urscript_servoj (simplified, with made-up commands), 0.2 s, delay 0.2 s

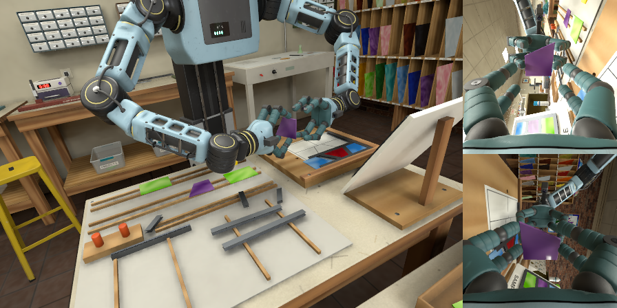R joints 19 47 -51 89 145 -60 -114, 389 -63 963, -5 100 -6, -5 5 100, 44, tips 19 -32 117, 19 29 116, -19 34 117, -19 -32 117. L joints 63 38 -115 85 -153 -48 -150, 408 -16 964, 1 -100 0, -1 0 -100, 62, tips 19 39 131, 19 -39 131, -19 -39 131, -19 38 131. Torso joints 797. Base. Camera 818 -554 1211, -74 52 -43, 62 77 -13
right: servoj([0.3365, 0.8171, -0.8971, 1.5558, 2.5310, -1.0453, -1.9919])
right: rq_move(154)
right: set_thumb([0.019, -0.032, 0.117])
right: set_index([0.019, 0.029, 0.116])
right: set_middle([-0.019, 0.034, 0.117])
right: set_ring([-0.019, -0.032, 0.117])
left: servoj([1.1068, 0.6697, -2.0025, 1.4898, -2.6790, -0.8457, -2.6208])
left: rq_move(114)
left: set_thumb([0.019, 0.039, 0.131])
left: set_index([0.019, -0.039, 0.131])
left: set_middle([-0.019, -0.039, 0.131])
left: set_ring([-0.019, 0.038, 0.131])
set_torso([0.797])
set_base([0.000, 0.000, 0.0000])

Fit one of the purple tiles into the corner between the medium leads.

right: servoj([0.2537, 0.7316, -0.8118, 1.5552, 2.4873, -1.0038, -1.9444])
right: rq_move(157)
right: set_thumb([0.019, -0.031, 0.116])
right: set_index([0.019, 0.028, 0.116])
right: set_middle([-0.019, 0.030, 0.117])
right: set_ring([-0.019, -0.029, 0.116])
left: servoj([1.1120, 0.6532, -2.0085, 1.4729, -2.6757, -0.8569, -2.6311])
left: rq_move(113)
left: set_ring([-0.019, 0.039, 0.131])
set_base([0.000, 0.000, 0.0003])
